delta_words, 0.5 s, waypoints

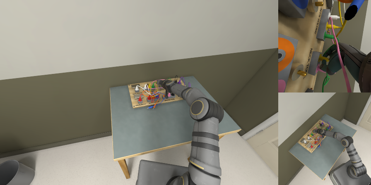R 187 611 697, 40 68 62, -81 -6 59, 0, tips 12 31 89, 15 49 92, 5 38 53. Base. Camera 654, 0 71 70, 100 0 0

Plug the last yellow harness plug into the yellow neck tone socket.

R left 10 up 31 near 22 tipaway 0 open 17t502487501i498512500m500499510 B500500500
